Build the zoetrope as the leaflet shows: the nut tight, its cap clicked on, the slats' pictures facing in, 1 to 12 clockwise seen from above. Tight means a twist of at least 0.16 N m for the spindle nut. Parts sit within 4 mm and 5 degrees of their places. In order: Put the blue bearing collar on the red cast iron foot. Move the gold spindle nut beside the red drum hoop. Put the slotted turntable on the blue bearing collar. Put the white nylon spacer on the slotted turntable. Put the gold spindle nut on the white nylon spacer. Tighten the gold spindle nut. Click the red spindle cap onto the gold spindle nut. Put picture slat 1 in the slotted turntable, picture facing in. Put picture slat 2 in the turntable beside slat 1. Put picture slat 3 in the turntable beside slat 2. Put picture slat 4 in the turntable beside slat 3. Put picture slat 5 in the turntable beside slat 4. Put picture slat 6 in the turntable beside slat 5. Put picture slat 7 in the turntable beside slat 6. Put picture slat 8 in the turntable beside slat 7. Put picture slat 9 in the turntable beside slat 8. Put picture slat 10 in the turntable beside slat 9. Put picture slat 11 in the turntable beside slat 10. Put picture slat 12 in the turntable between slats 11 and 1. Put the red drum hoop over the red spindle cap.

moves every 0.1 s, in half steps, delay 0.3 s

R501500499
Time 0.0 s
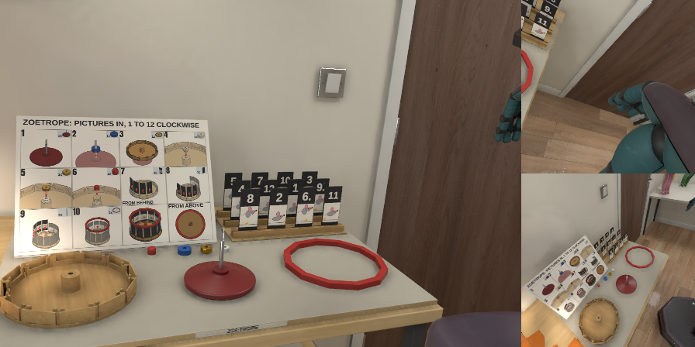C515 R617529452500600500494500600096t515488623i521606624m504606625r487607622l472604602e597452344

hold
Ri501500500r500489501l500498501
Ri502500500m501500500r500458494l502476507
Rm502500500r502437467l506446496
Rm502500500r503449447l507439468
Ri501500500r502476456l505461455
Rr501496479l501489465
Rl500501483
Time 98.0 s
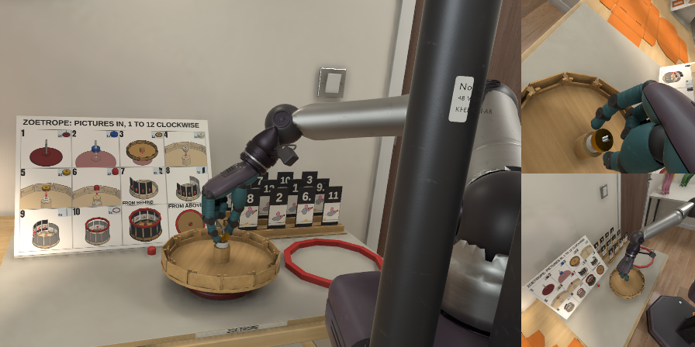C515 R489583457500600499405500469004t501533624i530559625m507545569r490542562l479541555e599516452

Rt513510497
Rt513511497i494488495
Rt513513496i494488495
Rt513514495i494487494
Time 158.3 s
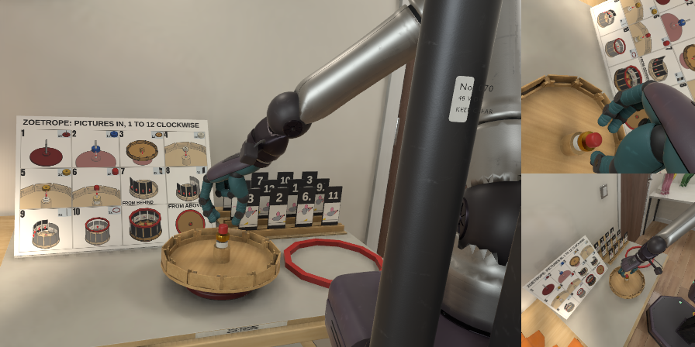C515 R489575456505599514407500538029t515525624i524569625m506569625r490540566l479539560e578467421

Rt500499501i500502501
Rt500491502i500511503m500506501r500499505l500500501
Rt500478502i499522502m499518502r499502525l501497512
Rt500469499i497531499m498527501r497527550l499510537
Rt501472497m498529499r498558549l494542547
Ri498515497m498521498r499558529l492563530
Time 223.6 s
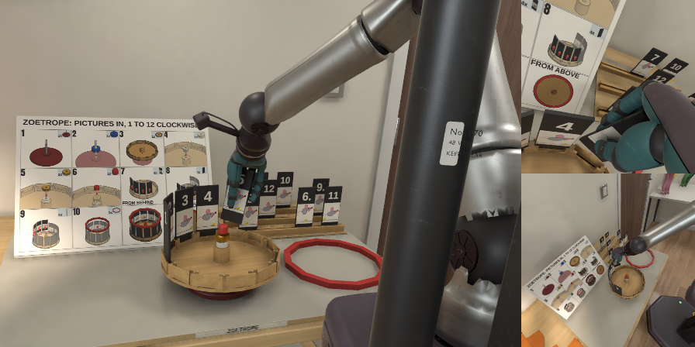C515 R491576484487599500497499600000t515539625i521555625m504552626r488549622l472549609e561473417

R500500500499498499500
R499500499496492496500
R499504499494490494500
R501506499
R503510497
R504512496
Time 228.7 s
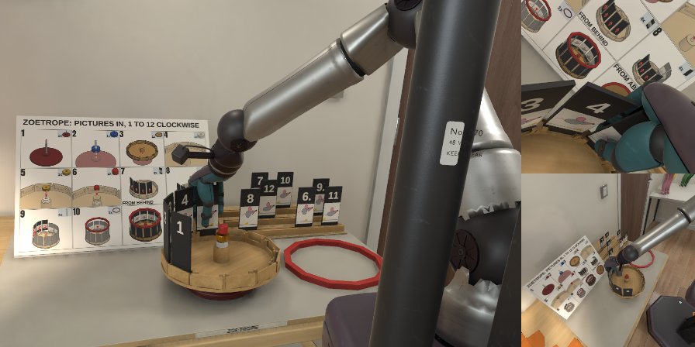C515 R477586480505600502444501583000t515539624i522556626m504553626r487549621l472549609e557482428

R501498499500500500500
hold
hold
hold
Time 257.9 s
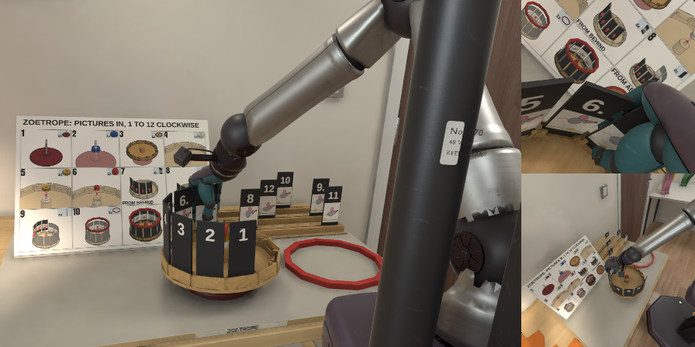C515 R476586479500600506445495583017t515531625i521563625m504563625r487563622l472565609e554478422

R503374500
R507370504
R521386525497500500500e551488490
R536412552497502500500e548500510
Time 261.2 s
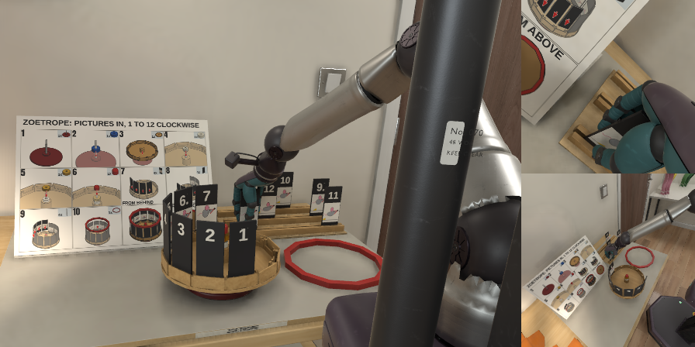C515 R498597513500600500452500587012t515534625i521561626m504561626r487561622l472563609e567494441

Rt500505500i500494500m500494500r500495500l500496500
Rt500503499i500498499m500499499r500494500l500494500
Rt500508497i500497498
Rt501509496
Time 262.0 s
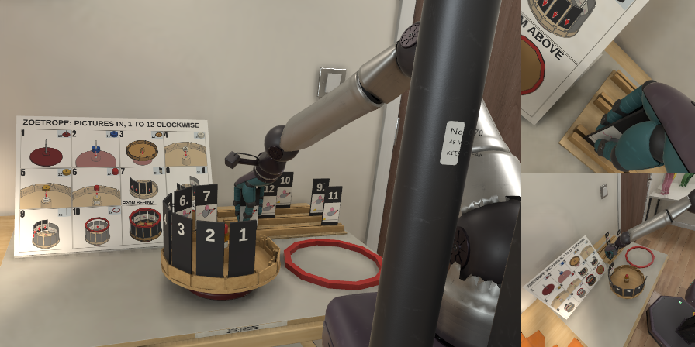C515 R498597513500600500452500587000t515540624i521556625m504554625r487551622l472552609e567494441

hold
hold
R501474499
R502450496500502500500
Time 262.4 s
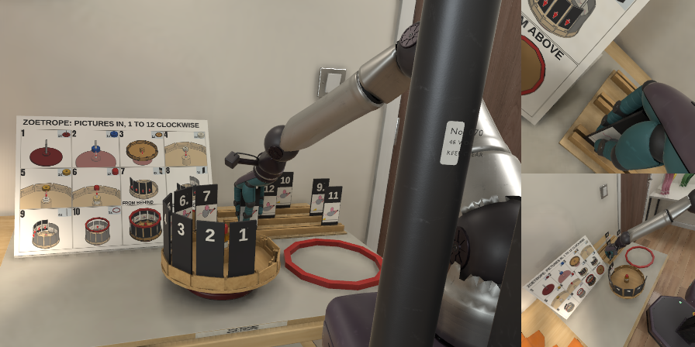C515 R498597513500600500451500587000t515539625i521555626m504553625r488550622l472549609e567494441

R499416482500510503500
R497400462498520504500
R492406436497530508500
R489424416496540510500e472424416
R487444405495546513500e464430410
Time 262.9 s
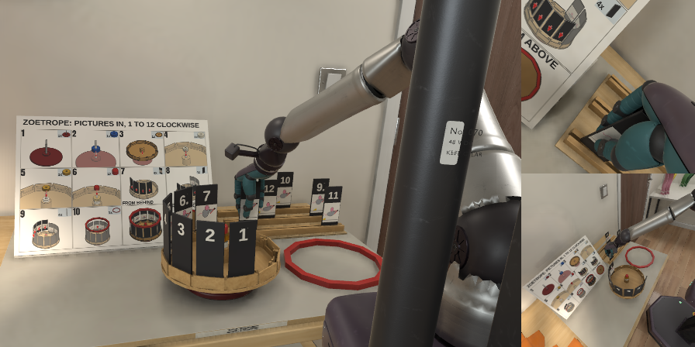C515 R498590513500600500453500588000t515539625i521555626m504553625r488550622l472549609e569491439

R488456404497548514500e462438409
R488468406498546513500e462450414
R488478415500540511500e468462429
R486502433500528508500
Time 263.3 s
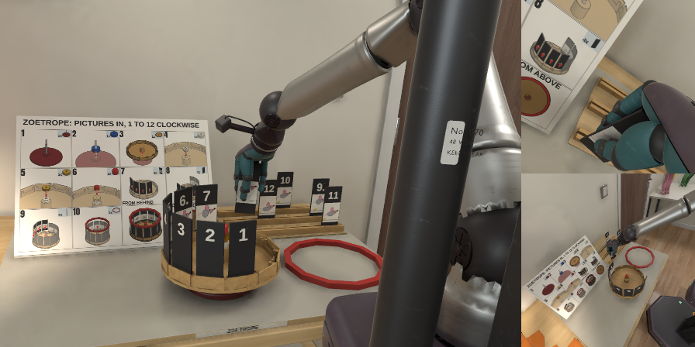C515 R496577501494600498471500596000t515539625i521555626m504553625r488549622l472549609e565478425

R481522454
R486526474
hold
hold
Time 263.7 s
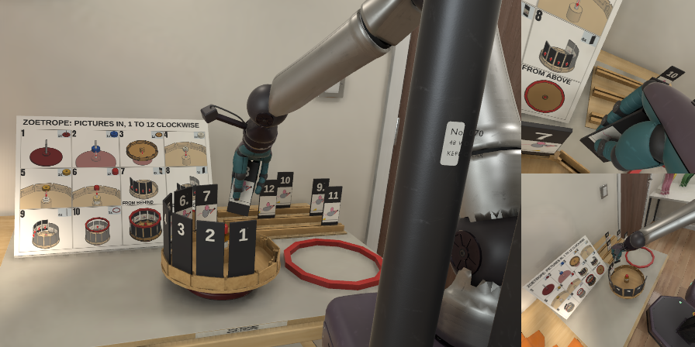C515 R493573487487599500495499600000t515539625i521555626m504553625r488549622l472549609e559471413

hold
hold
hold
R497498497500494497500
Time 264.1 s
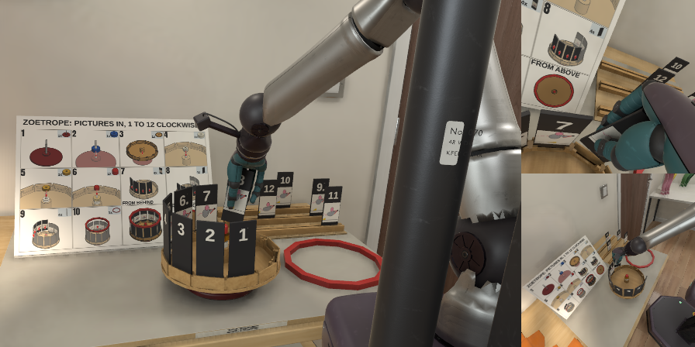C515 R491577484486599500497499600000t515539625i521555626m504553625r488549622l472549609e556471412

R493498496502488496500
R494500494502488496500
R497506494
R502510496
R504512496
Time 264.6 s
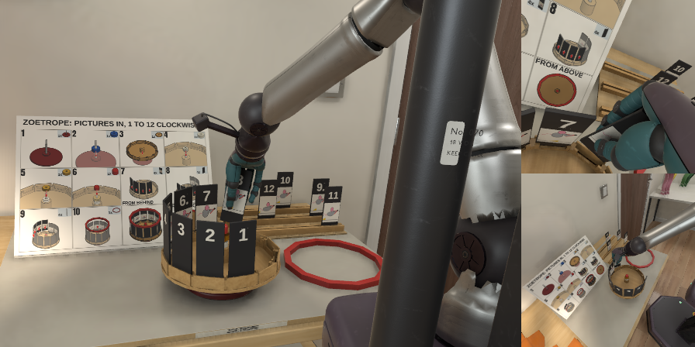C515 R490577483487599500493499600000t515539625i521555626m504553625r488549622l472549609e556471413

R503512497
R503510497
R503510497500502500500
R506508497
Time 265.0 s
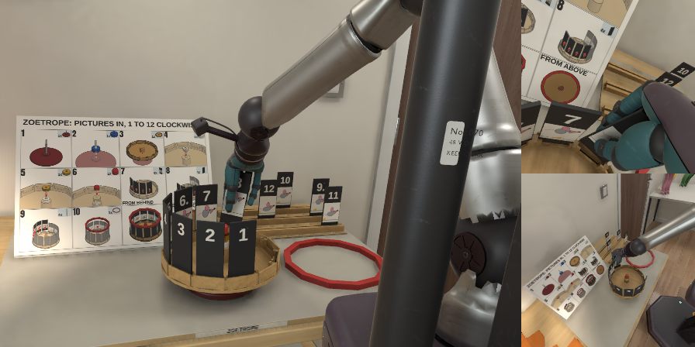C515 R490579483488599500491499600000t515539625i521555626m504553625r488549622l472549609e556472413

R509508497500504500500
R511504497500504500500
R511504497501506499500
R509502495502506496500
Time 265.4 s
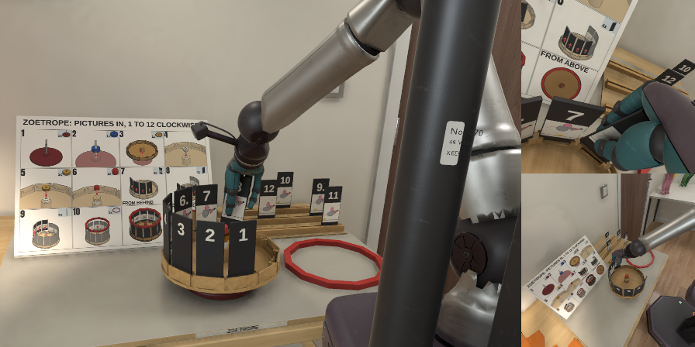C515 R490580483488599500492499600000t515539625i521555626m504553625r488549622l472549609e555472414

R503504494503504492500
R500506494502502487500m500499500r500499499
R497510497502502487500
R497512497502502487500
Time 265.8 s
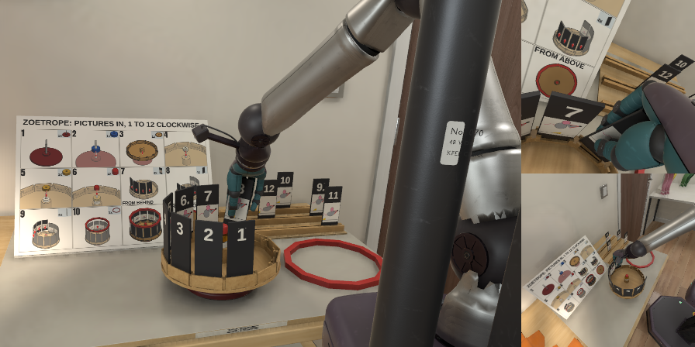C515 R492581482490600501495498600000t515539625i521555626m504553625r488549622l472549609e554472413

R496512498502502487500
R497512497500500489500
R497512497500500489500
R497512497500500492500
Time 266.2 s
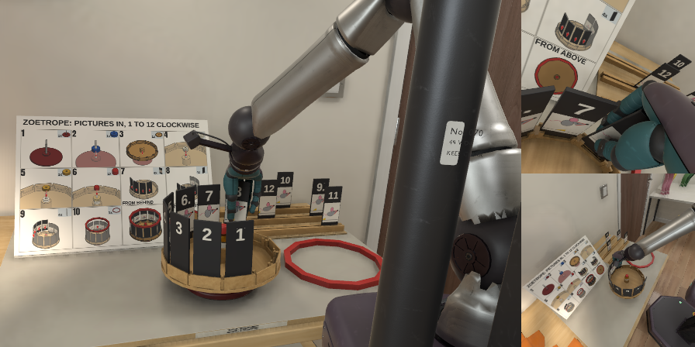C515 R491583482498600502496498600000t515539625i521555626m504553626r487550622l472549609e550474415

Rt499509497i500494498r500499500
R500504497500500497500
hold
hold
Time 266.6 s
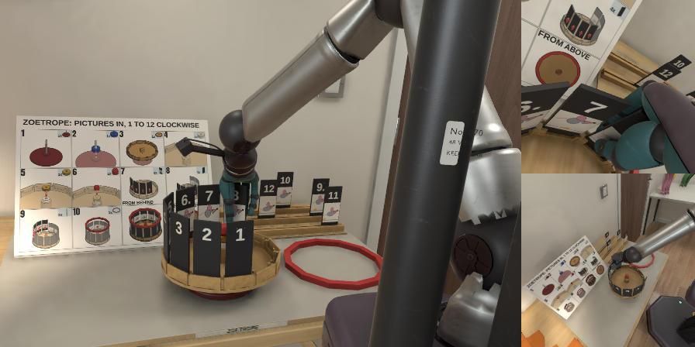C515 R491586482503600502496498600000t515540625i521556626m504553626r487550622l472549609e548476416

hold
R496500498500494500500
R490500498500486500500
R480498497500476500500
R475498497500468500500
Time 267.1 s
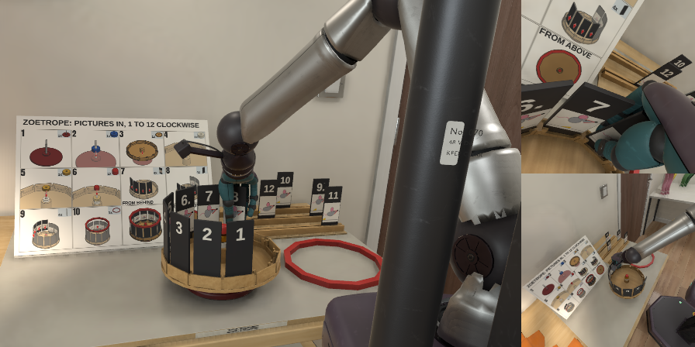C515 R491586482504600502496498600000t515540625i521556626m504553626r487550622l472549609e548476416

R470498495500464500500
R469498494500462500500
R468498492501462501500
R468498489501462501500
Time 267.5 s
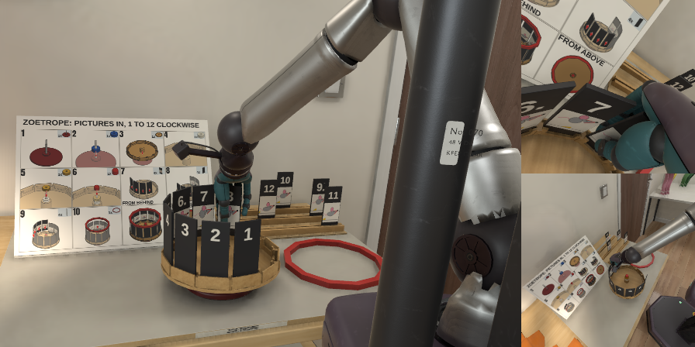C515 R487586482504600503482498598000t515540625i521556626m504553626r487550622l472549609e548476417

R469498488501462501500
R471498487500462500500e518508522
R476498487500468500500e518510522
R483498488500474500500
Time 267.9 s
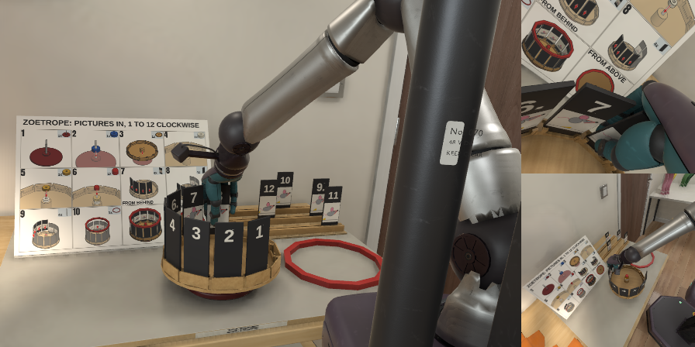C515 R481586481503600504461498592000t515540625i521556626m504553626r487550622l472549609e549476418

R490498493
hold
hold
hold
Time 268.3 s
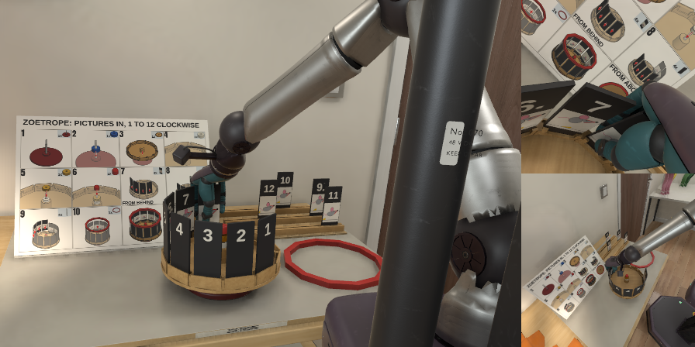C515 R477586479503600504445498584000t515540625i521556626m504553626r487550622l472549609e552478421

hold
R503498497t500504499i500497499r500499500
Rt500501500i500499500m500499500r500499500
Rt500498500i500502500m500502500r500502500l500502500
Rt500496500i500504500m500505500r500505500l499505500
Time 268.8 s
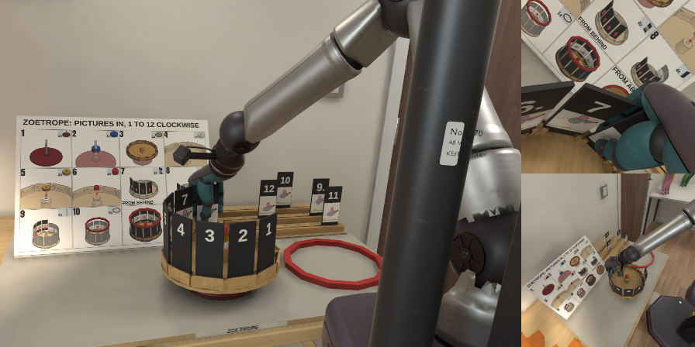C515 R477586479502600504444498583000t515539625i521556626m504553626r487550622l472549609e553478422

Rt500491499i500509499m500511500r500517501l499512500
Rm500509499r500513500l500514500
Rt500495500i500503500m500505500r501508499l501508500
Rt500499500m500501500l501506500
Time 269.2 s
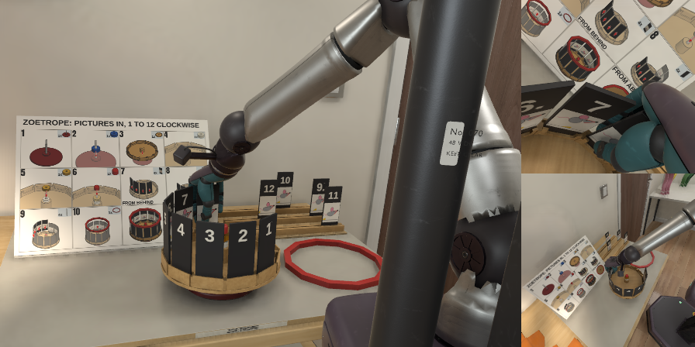C515 R477586479502600504444498583009t515535625i521560626m504558626r487556623l471554609e553478422

Rr500499499
Rl500502500
hold
hold
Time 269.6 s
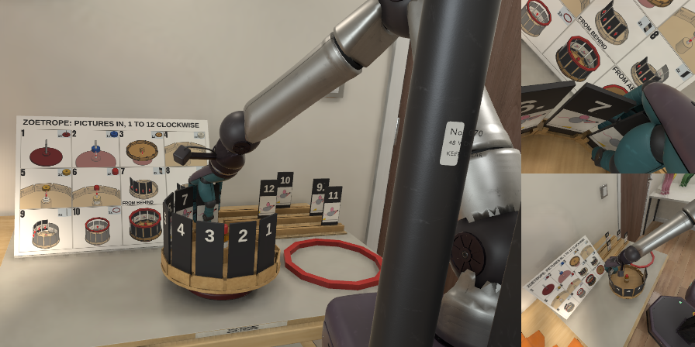C515 R477586479502600504444498583018t515530624i521563626m504564626r488564622l472564609e553478422

R501476499500498500500
R503450497
R503412497
R503386497
R504366502
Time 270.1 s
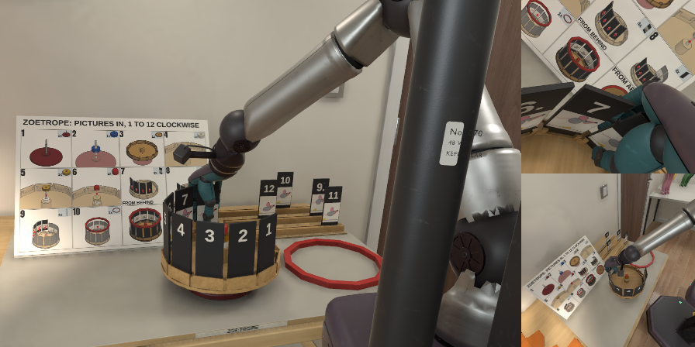C515 R477584479502600504444498583018t515530624i521563626m504563626r487563621l472565609e553478422

R511364509499500501500
R533382529499502501500e558484486
R558410555
R580454578497504500500
